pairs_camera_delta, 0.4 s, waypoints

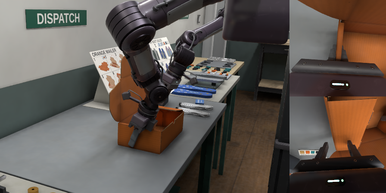R 58 22 1320, -46 86 21, -39 2 -92, 58. L -40 158 1131, -37 84 39, 41 -23 88, 9. Base. Camera 477, 4 -96 -27

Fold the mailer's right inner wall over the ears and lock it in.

R: position x=-6 y=+33 z=-1 rotation rx=+0.2 ry=+0.2 rz=-0.3 grip=-17 | L: position x=-1 y=+2 z=+1 rotation rx=+0.4 ry=-0.3 rz=+0.5 grip=-2 | base forward=+0 left=+0 turn_left=+0.0
